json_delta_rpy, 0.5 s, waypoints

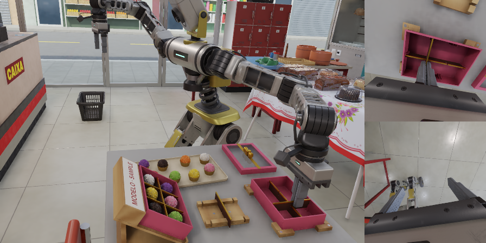R 352 -354 241, 0 0 -100, 0 -100 0, 110. L 203 729 37, 0 0 -100, -30 -95 0, 1. Camera 748 1056 455, -49 -78 -38, -86 51 6

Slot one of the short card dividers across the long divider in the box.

{"right": {"position": {"x": 0.3, "y": 0.2, "z": -0.1}}, "left": {"position": {"x": -0.1, "y": -0.1, "z": -9.3}, "grip": 0.00}}
